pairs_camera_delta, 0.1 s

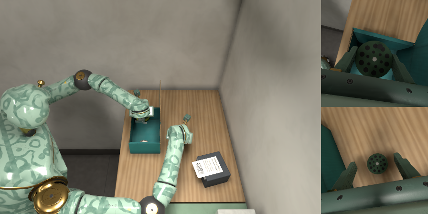R 94 144 1095, 11 17 98, 97 18 -14, 81. L -89 35 1147, -2 14 99, 100 -1 2, 71. Base. Camera 986, 1 -66 -75

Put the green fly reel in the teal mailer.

R: position x=+0 y=+14 z=+16 | L: position x=+5 y=+22 z=+22 rotation rx=+0.5 ry=+0.3 rz=+0.4 grip=-10 | base forward=+0 left=+0 turn_left=+0.0
